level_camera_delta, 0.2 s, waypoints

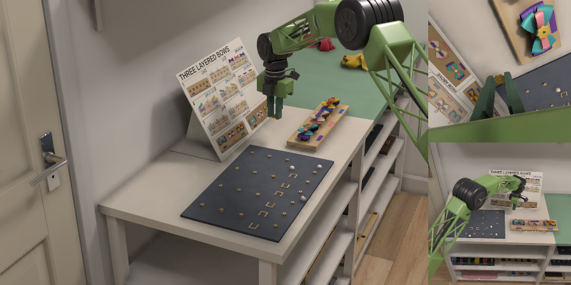R 168 827 1806, 0 100 -1, 75 -1 -66, 20. Base. Camera 910, -1 45 89, 100 3 0

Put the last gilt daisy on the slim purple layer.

R504499512500500500480 B500500500
